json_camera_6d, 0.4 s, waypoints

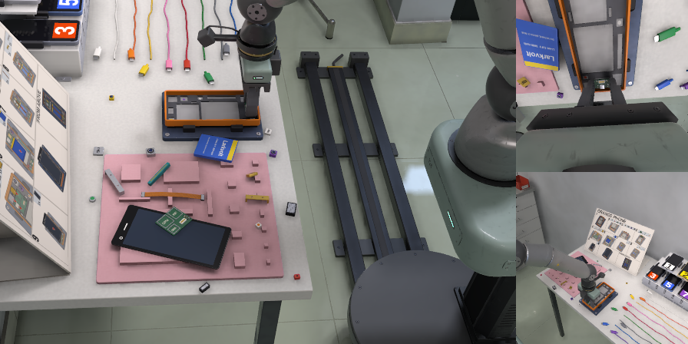R -14 -127 1349, -8 69 72, -10 -73 68, 27. Camera 918, 8 -69 -72
{"arm": {"position": [-0.014, -0.127, 1.349], "rotation": [-0.992, 0.018, -0.127, -0.100, -0.726, 0.681], "gripper": 0.027}}

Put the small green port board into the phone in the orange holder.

{"arm": {"position": [-0.014, -0.125, 1.351], "rotation": [-0.991, 0.026, -0.133, -0.110, -0.726, 0.679], "gripper": 0.025}}
